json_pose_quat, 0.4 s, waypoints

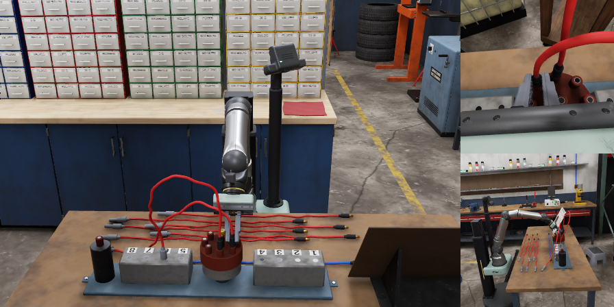R 706 -5 171, 75 -2 -66, -1 -100 2, 14. Base. Camera 1818 38 917, -91 -4 -41, -3 100 -2
{"arm": {"position": [0.706, -0.005, 0.171], "rotation": [0.012, 0.912, 0.000, 0.410], "gripper": 0.014}, "base": [0.000, 0.000, 0.000]}

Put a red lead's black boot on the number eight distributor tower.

{"arm": {"position": [0.706, -0.004, 0.173], "rotation": [0.012, 0.917, 0.000, 0.400], "gripper": 0.000}}
